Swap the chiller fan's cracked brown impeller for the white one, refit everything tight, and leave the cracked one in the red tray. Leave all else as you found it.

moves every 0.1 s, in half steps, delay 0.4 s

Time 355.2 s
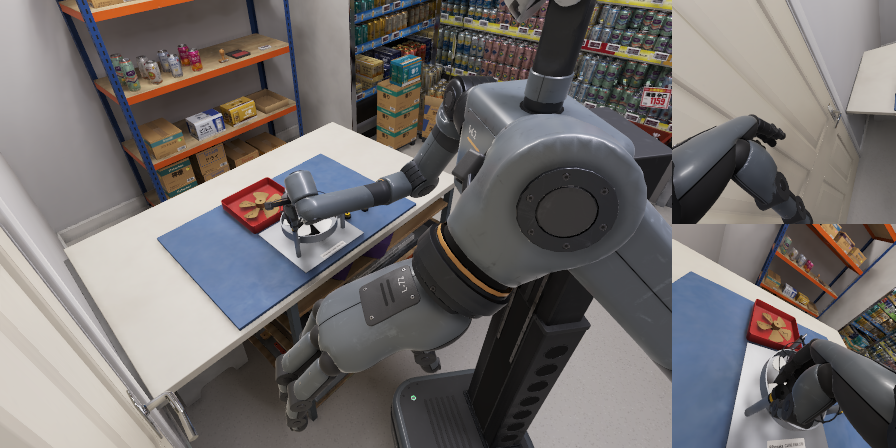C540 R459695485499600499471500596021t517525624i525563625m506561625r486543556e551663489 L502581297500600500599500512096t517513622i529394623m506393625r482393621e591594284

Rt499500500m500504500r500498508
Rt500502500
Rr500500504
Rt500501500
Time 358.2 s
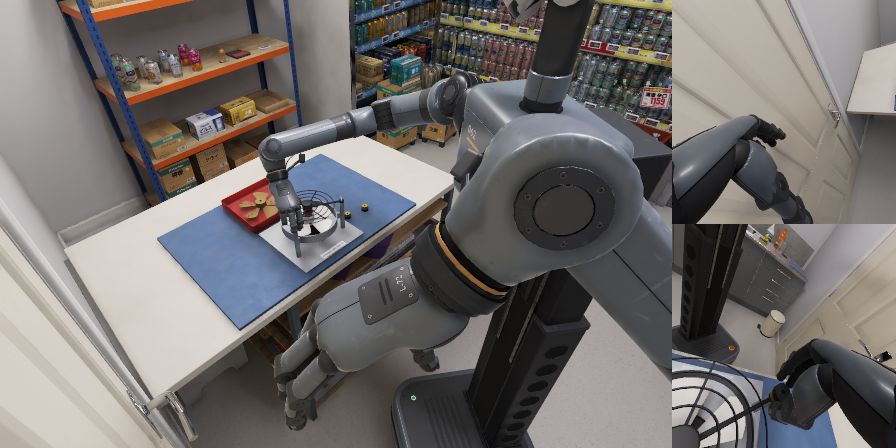C540 R459695483499600499543500410030t517523624i526570625m506570624r487540567e530629518 L501581297500600500599500512096t517513622i529394623m506393625r482393621e591594284

R502498499500498500500i500495500m500496500
Ri500495500m500496500
Ri500500499m500495500
Rt501511498i500495498m500496498r500500499
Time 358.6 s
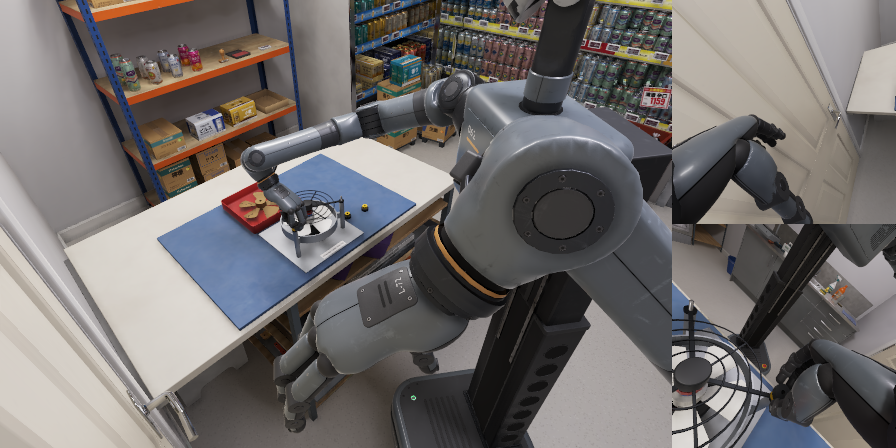C540 R459695483500600500581500441022t517526624i525565625m506565624r487540567e521628511 L501582296500600500599500512096t517513622i529394623m506393625r482393621e591594284

R497500500500506500500t503530490i499486495m500488494r500500497
R497500500500528500500t505542481i498479492m500482490
R499500498500552500500i498479491m500481490r500500497
R500500497500580500500t506542478i498477489m500479488r500500497e548500546
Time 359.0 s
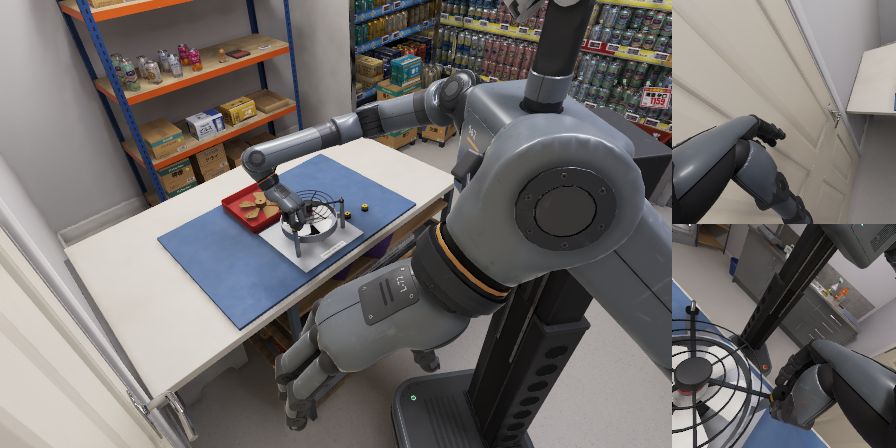C540 R459695483500600500581500442020t517525623i525561625m506561625r487540567e521628511 L501581297500600500599500512096t517513622i529394623m506393625r482393621e591594284

R499500496500600500500t507543477i498476489m500478487r500500497
R497500497500606500500i498477489r500500497
R497500497500608500500r500500497
R496500498500608500500
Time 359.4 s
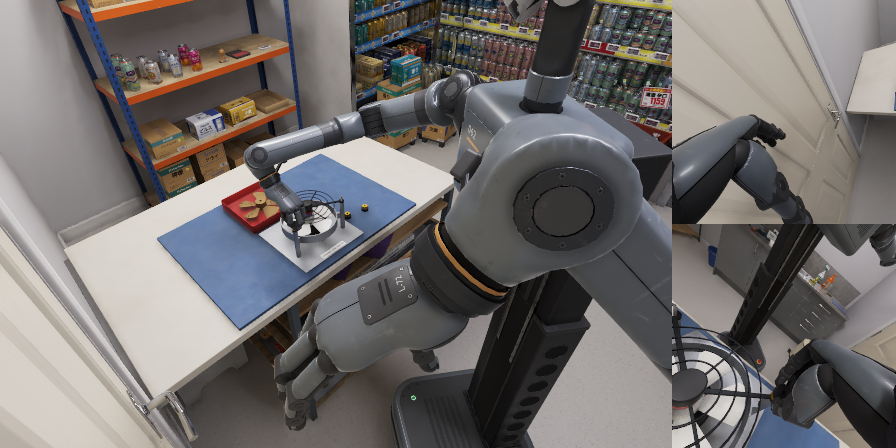C540 R459695484500600500568500427015t516529623i525560624m506561624r487540564e524628513 L501581297500600500599500512096t517513622i529394623m506393625r482393621e591594284

R494500500500602500500r500501498
R496500501500584500500
R496500501498562501500
R496500501500554500500r500501499
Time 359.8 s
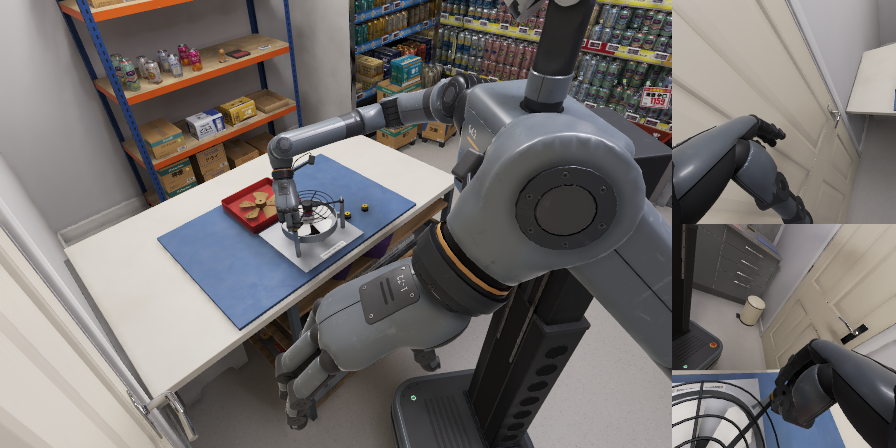C540 R459695483500600501497501400015t516529623i525559624m506561624r487540560e540628525 L502581297500600500599500512096t517513622i529394623m506393625r482393621e591594284

R494500500500552500500
R494500500500552500500
R496500501500554500500
R496500501500554500500
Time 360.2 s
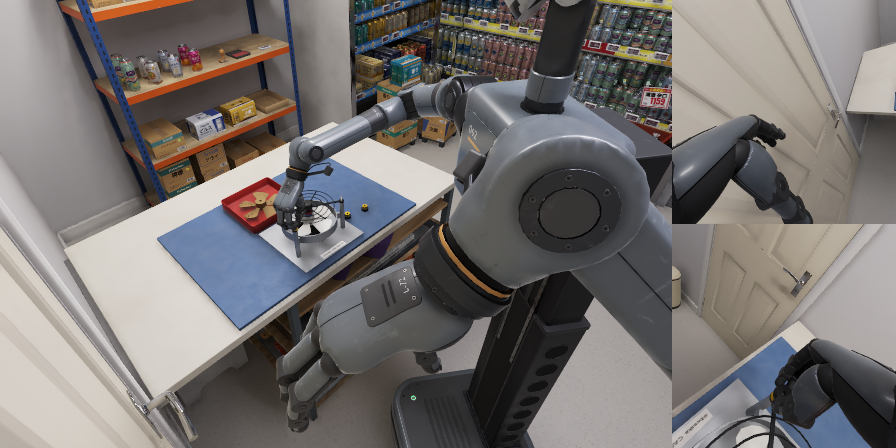C540 R458695483500600500439500421015t516529623i525559624m506561624r487541558e553625531 L502581296500600501599500512096t517513622i529394623m506393625r482393621e591594284

R494498502500550500500
R494498502500536500500t511544476i498479490m500477487r500501499
R495498504501524502500
R495498504503520500500
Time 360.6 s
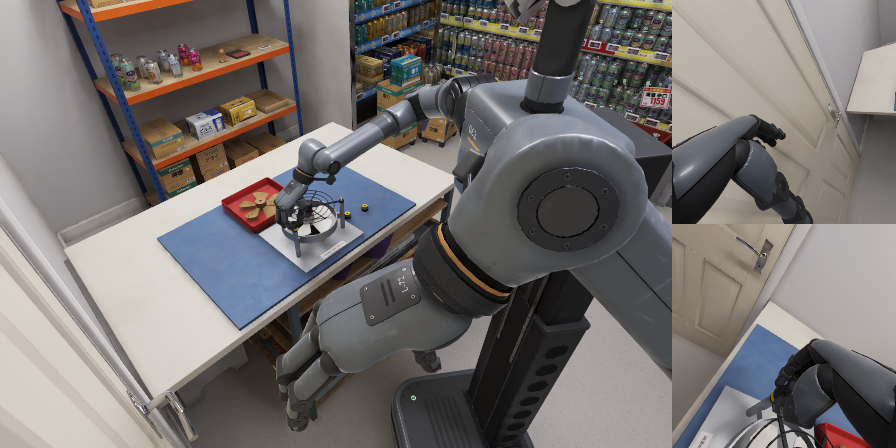C540 R458695483500600500414500450014t514529623i525558624m506562624r487542557e559628531 L502581297500600500599500512096t517513622i529394623m506393625r482393621e591594284

R495498504502520499500
R500500500500496500500
hold
hold
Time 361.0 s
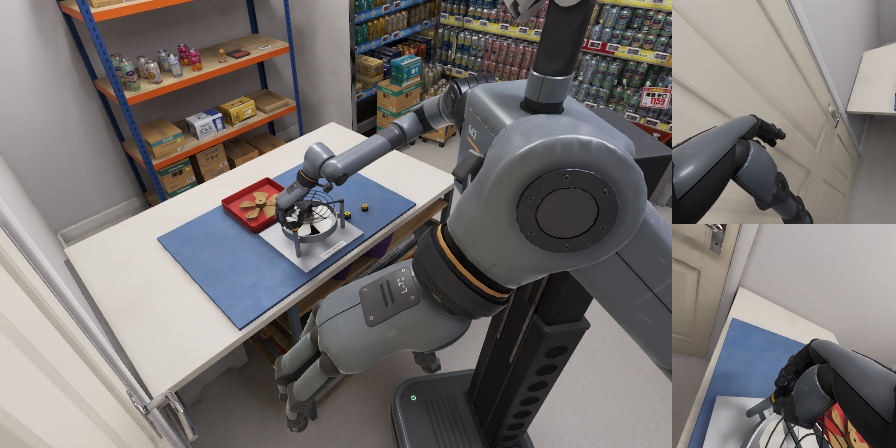C540 R458695483500600499403499475014t513529623i524557624m506562624r486543556e563636528 L502581296500600500599500512096t517513622i529394623m506393625r482393621e591594284

hold
hold
R498500504500522500500
R497500505502542499500t511544476
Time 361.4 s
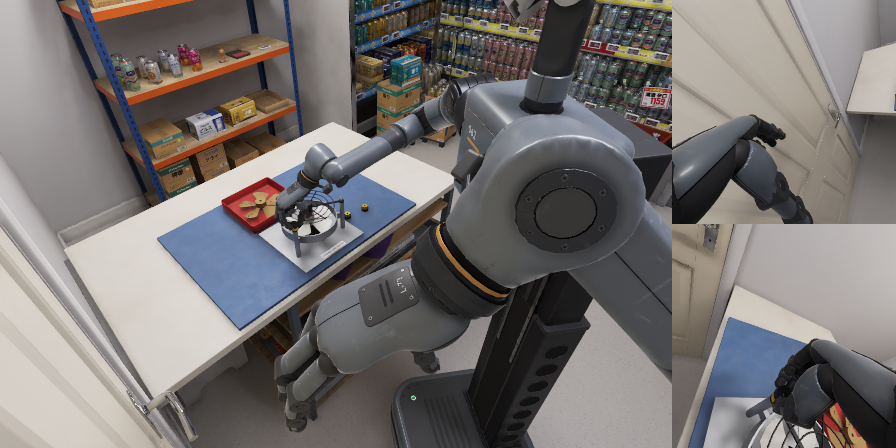C540 R458695483499600499403499477014t514529623i524558624m506562624r486543556e563636527 L501581297500600500599500512096t517513622i529394623m506393625r482393621e591594284

R497500505502550499500
R497500505502552499500
R497498505502552499500
R498498507501550502500
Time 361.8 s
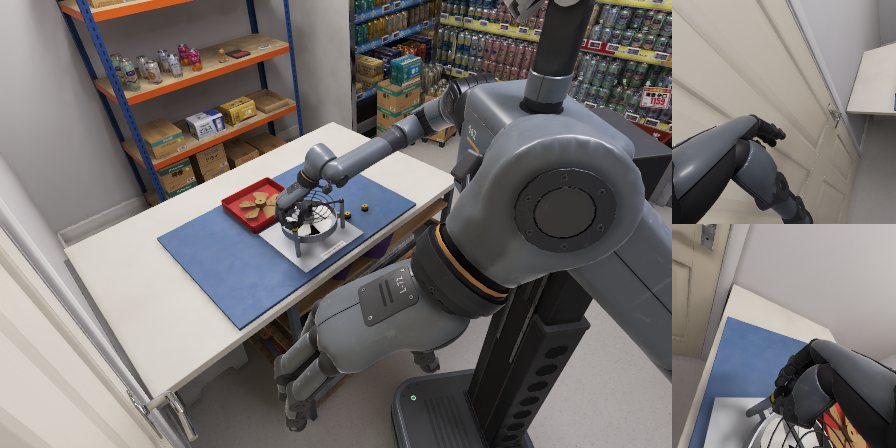C540 R458695483500600499401499483014t514529623i524557624m506562624r486543556e563638526 L501581296500600500599500512096t517513622i529394623m506393625r482393621e591594284

R501500502500484500500t513544475i498481491m500476486
R501500502
hold
hold
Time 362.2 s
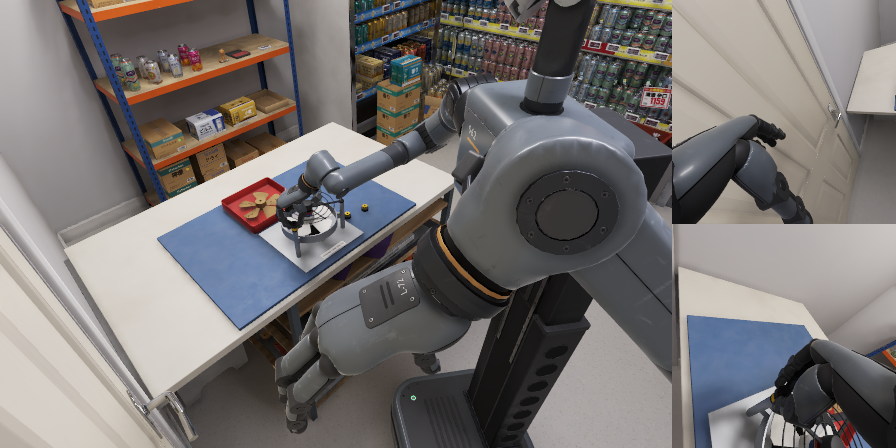C540 R458695483500600500402501520014t514529623i524557624m506562624r486543556e564648518 L501582296500600500599500512096t517513622i529394623m506393625r482393621e591594284

R500500503500500500500
R500500500
hold
R500500500t508543476
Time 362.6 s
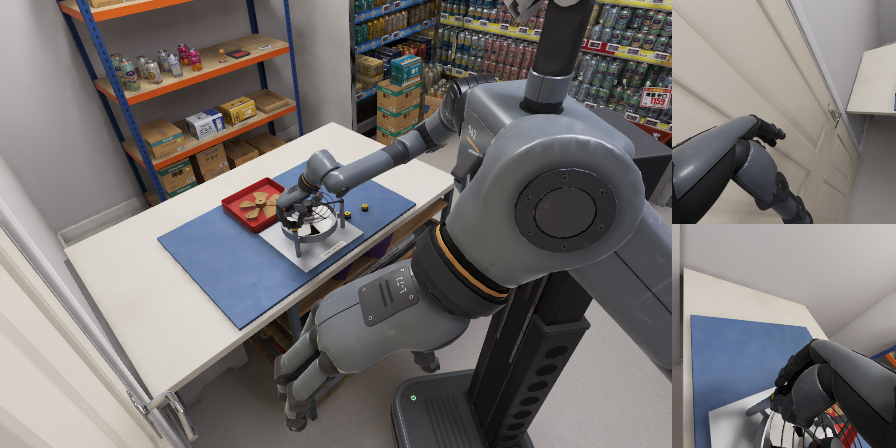C540 R458695484500600499401500512014t518530623i524558624m506562624r486543556e564646520 L501581297500600500599500512096t517513622i529394623m506393625r482393621e591594284

hold
Rt505530487i499487494m500484492
Rt501508498i500497499m500496499
Rt500499500i500501500m500501500
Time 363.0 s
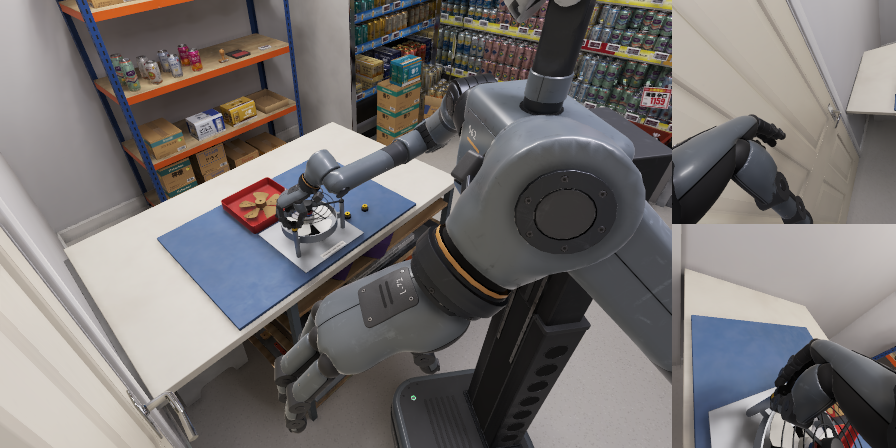C540 R458695483500600500401500512013t518530623i524558624m506562624r486543556e564646520 L501582296500600500599500512096t517513622i529394623m506393625r482393621e591594284

Rt501499500i500501500m500501500
Rt501499500i500502500m500501500
Rt501499500i500502500m500502500
Rt500495500i501509500m500507500r500499502
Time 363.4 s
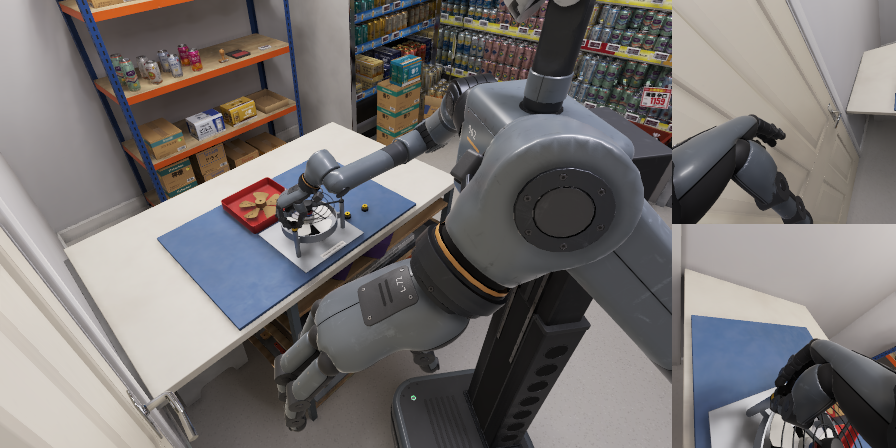C540 R458695483500600499401500512016t518528623i525558624m506563624r486543556e564646520 L501581297500600500599500512096t517513622i529394623m506393625r482393621e591594284

Rt499495500i501510500m500508500r500499505
Rt499497500i501507500m500505500r500500506
Rm500501500r500499505
Rt499501500m500499500r500499505
hold
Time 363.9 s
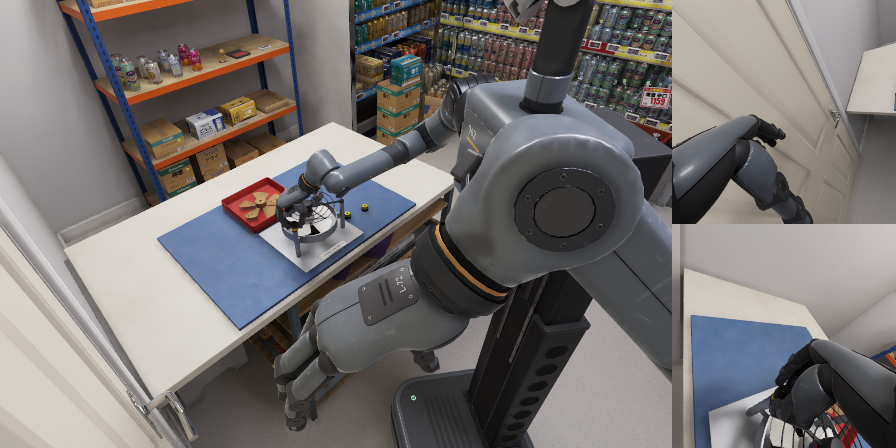C540 R458695483500600499401500512023t518525623i525563624m506567624r486543557e564646520 L501581297500600500599500512096t517513622i529394623m506393625r482393621e591594284

Rr500499503
hold
hold
R500488500
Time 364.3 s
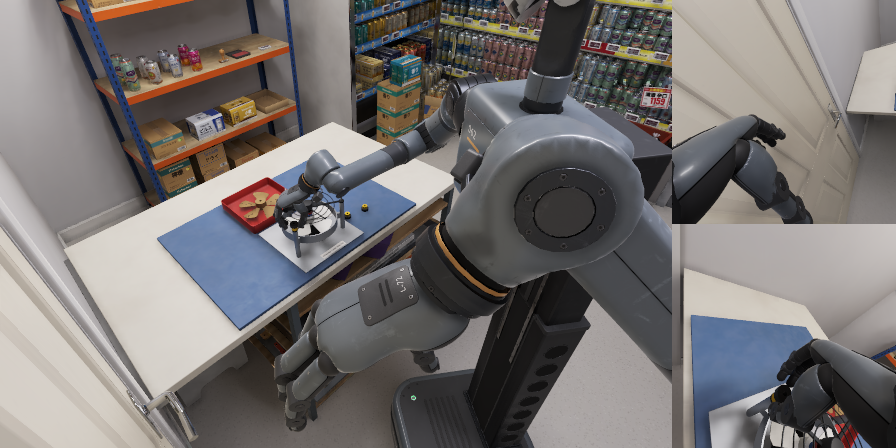C540 R458695483500600499401500512032t517522623i526570624m506571624r487541564e564646520 L501581297500600500599500512096t517513622i529394623m506393625r482393621e591594284

R500476503
R504464507500502500500
R513462515500504500500t500501500i500499500m500498500
R533470538500510500500t500503500i500497500m500495500
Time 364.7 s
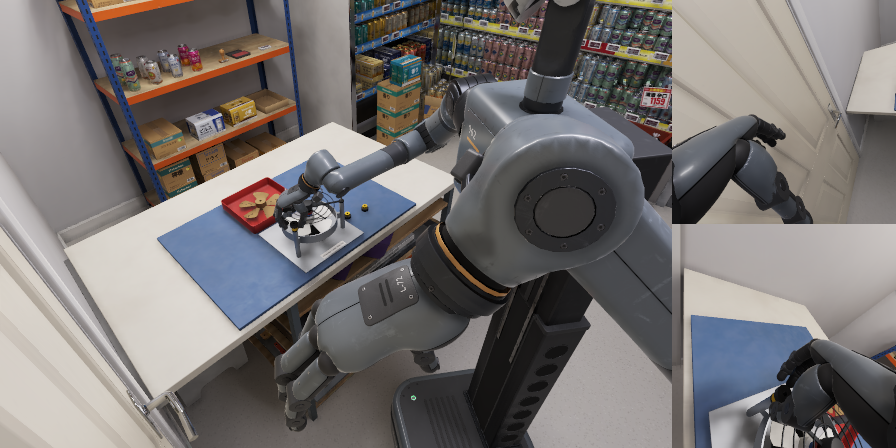C540 R458695483500600499401500512031t517523623i526570624m506571624r487540566e564646520 L501581297500600500599500512096t517513622i529394623m506393625r482393621e591594284

R554486565502516499500
R570496583500518500500t500503500i500497500
R576500593500520500500t500500501i500501500m500501500
R579500596500520500500t501507499i500497500m500496499r500500499
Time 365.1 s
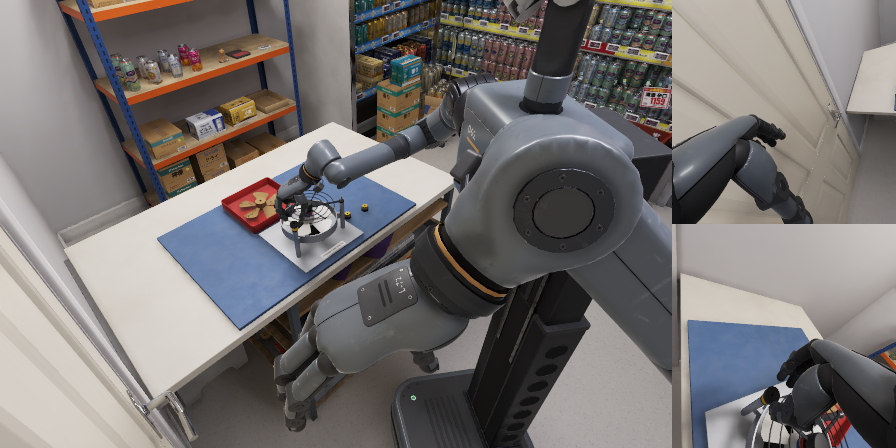C540 R459688485500600499401500514030t517523623i526570624m506570624r487540566e565644521 L501581297500600500599500512096t517513622i529394623m506393625r482393621e591594284

R577502594500520500500t500501500i500500501m500499500r500500501
R576508593500524500500t500506499i500498500m500497499r500500499
R573520593502528499500t501515496i499493498m500493498r500500498
R567546585502526499500t500498501i500499500m500501501r500500501
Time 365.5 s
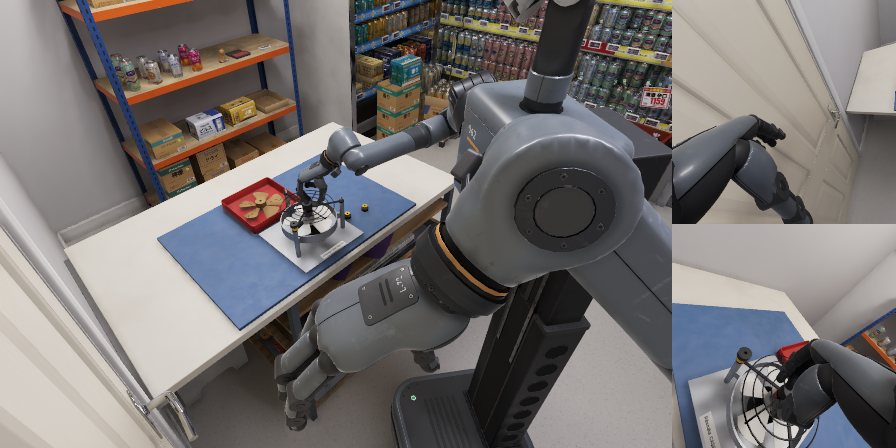C540 R476686504500600500404500529024t517526623i525567624m506566624r487540566e583639525 L501581297500600500599500512096t517513622i529394623m506393625r482393621e591594284

R556572573500524500500i500502501r500500501
R538588549500520500500t499491502e525524468
R522594528502516499500m500502500
R506582513502510499500
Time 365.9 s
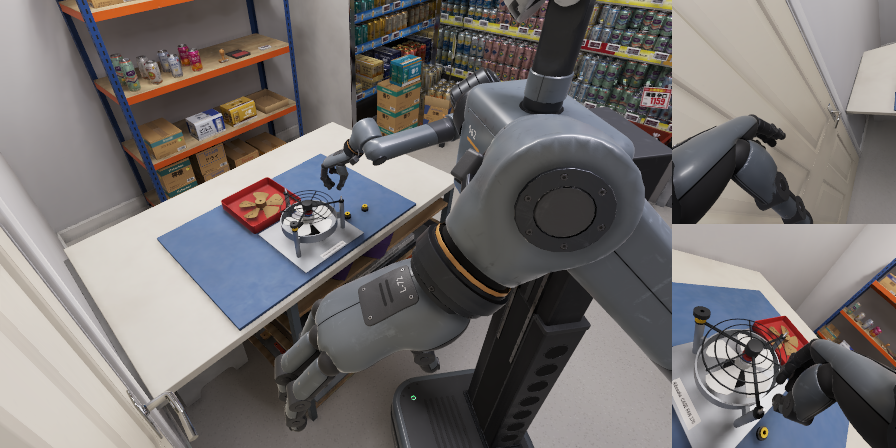C540 R493689524500600500411500546008t518537621i525562623m506560623r487540565e603634522 L501581297500600500599500512096t517513622i529394623m506393625r482393621e591594284

R501568504500508500500
R500546500501506502500
R499528498501504502500
R500512500
